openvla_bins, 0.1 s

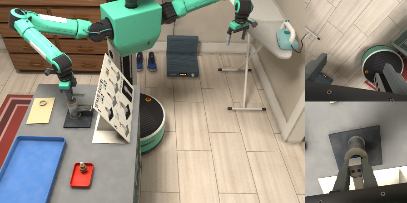R -426 -29 1481, -2 71 71, 0 -71 71, 22. L 489 -362 1683, -1 71 70, -87 35 -36, 110. Base. Camera 1187, 1 -71 -70

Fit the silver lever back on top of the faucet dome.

128 129 129 128 128 128 0 128 128 128 128 128 128 255 128 128 128
